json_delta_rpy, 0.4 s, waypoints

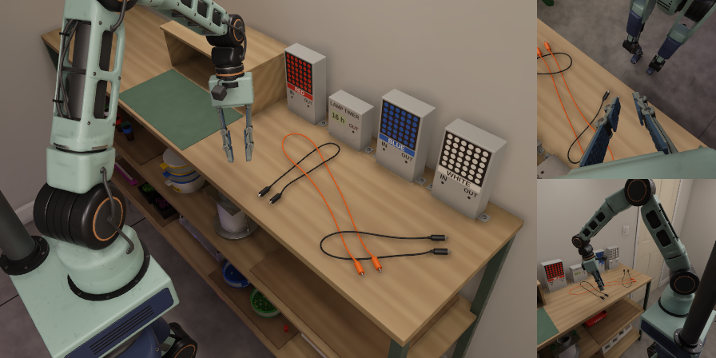R 420 125 143, -20 -24 -95, -79 61 1, 30. Base. Camera -42 -630 876, 42 59 -69, 76 -64 -8

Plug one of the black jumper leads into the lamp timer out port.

{"arm": {"position": {"x": 29.7, "y": -21.4, "z": -35.7}, "rotation": {"roll": -2.7, "pitch": 2.3, "yaw": -25.2}}, "base": {"forward": -0.1, "left": 0.2, "turn_left": 0.0}}
